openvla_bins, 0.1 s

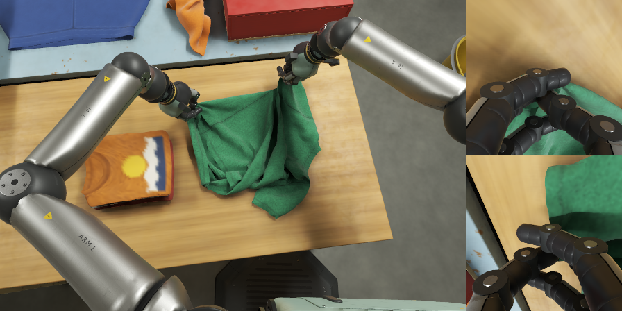R 159 -244 961, -30 9 95, 8 99 -7, 0, tips 0 4 141, 23 -13 140, 0 16 152, -23 -13 140. L -120 -137 931, 28 10 95, 65 -75 -12, 0, tips 0 2 143, 23 12 140, 0 -11 150, -23 12 140. Base. Camera 913, 1 -30 -95

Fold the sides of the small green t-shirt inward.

128 123 134 128 130 128 0 128 128 128 128 128 128 128 128 128 128 128 128 127 123 132 130 127 130 0 128 128 128 128 128 128 128 128 128 128 128 128 128 128 128
